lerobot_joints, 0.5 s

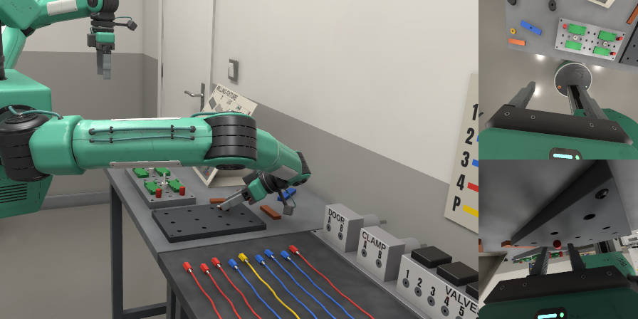R joints 100 42 -123 76 -22 85 65, 581 -230 40, -52 63 -58, -77 -64 0, 38. L joints 140 50 -103 116 130 -100 55, 413 218 335, -1 0 -100, -19 -98 0, 92. Torso joints 601. Base. Camera -164 -1265 549, 57 77 -29, 81 -58 6
{"right_j1.pos": 100.3, "right_j2.pos": 42.3, "right_j3.pos": -123.1, "right_j4.pos": 76.0, "right_j5.pos": -22.1, "right_j6.pos": 84.9, "right_j7.pos": 64.8, "right_grip.pos": 35, "left_j1.pos": 140.2, "left_j2.pos": 49.9, "left_j3.pos": -102.6, "left_j4.pos": 115.9, "left_j5.pos": 130.4, "left_j6.pos": -100.0, "left_j7.pos": 54.8, "left_grip.pos": 84, "t1.pos": 600.6, "forward.pos": 0.0, "left.pos": 0.0, "turn_left.pos": 0.0}

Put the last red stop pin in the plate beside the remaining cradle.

{"right_j1.pos": 99.2, "right_j2.pos": 42.1, "right_j3.pos": -123.0, "right_j4.pos": 75.5, "right_j5.pos": -22.0, "right_j6.pos": 84.8, "right_j7.pos": 64.0, "right_grip.pos": 35, "left_j1.pos": 140.2, "left_j2.pos": 49.9, "left_j3.pos": -102.6, "left_j4.pos": 115.9, "left_j5.pos": 130.4, "left_j6.pos": -100.0, "left_j7.pos": 54.8, "left_grip.pos": 84, "t1.pos": 600.6, "forward.pos": 0.0, "left.pos": 0.0, "turn_left.pos": 0.0}
